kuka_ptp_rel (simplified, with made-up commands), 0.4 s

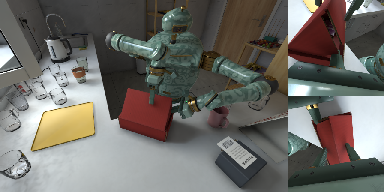R joints 137 8 -98 86 -106 104 -48, 554 17 964, 21 0 -98, 98 3 21, 59. L joints 109 56 -93 112 -65 52 -64, 524 90 881, 2 -82 -57, -100 -2 1, 0. Torso joints 142. Base. Camera 1037 171 1369, -73 -31 -61, -38 92 -1

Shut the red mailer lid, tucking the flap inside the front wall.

R: PTP_REL {A1 -1.92, A2 -3.41, A3 -1.90, A4 -11.59, A5 5.33, A6 5.28, A7 -11.08}
R: GRIP(48.2)
L: PTP_REL {A1 0.13, A2 0.09, A3 -0.01, A4 0.26, A5 -0.10, A6 -0.09, A7 0.25}
